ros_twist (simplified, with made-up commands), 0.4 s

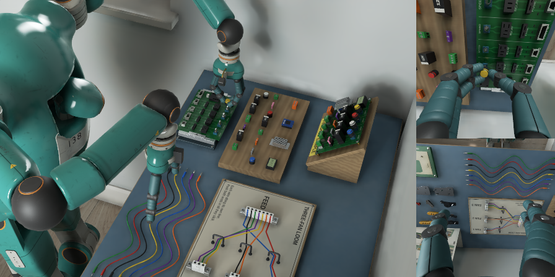R 401 -179 261, 0 0 -100, 0 100 0, 126, tips 0 -75 146, 12 74 147, -12 74 147. L 430 400 65, 3 0 -100, -100 9 -4, 4, tips 0 12 146, 12 -12 147, -12 -8 146. Base. Camera 691 -1154 1357, -14 72 -68, 97 24 5

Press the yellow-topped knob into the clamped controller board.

right_twist: {linear: {x: 0.000, y: 0.000, z: 0.000}, angular: {x: 0.00, y: 0.00, z: 0.00}}
right_gripper: {position: 0.126}
right_thumb: {thumb_x: 0.000, thumb_y: 0.000, thumb_z: 0.000}
right_index: {index_x: 0.000, index_y: 0.000, index_z: 0.000}
right_middle: {middle_x: 0.000, middle_y: 0.000, middle_z: 0.000}
left_twist: {linear: {x: 0.001, y: 0.005, z: -0.011}, angular: {x: -0.12, y: 0.00, z: -0.02}}
left_gripper: {position: 0.000}
left_thumb: {thumb_x: 0.000, thumb_y: 0.000, thumb_z: 0.000}
left_index: {index_x: 0.000, index_y: 0.000, index_z: 0.000}
left_middle: {middle_x: 0.000, middle_y: 0.000, middle_z: 0.000}
cmd_vel: {linear: {x: 0.000, y: 0.000}, angular: {z: 0.000}}
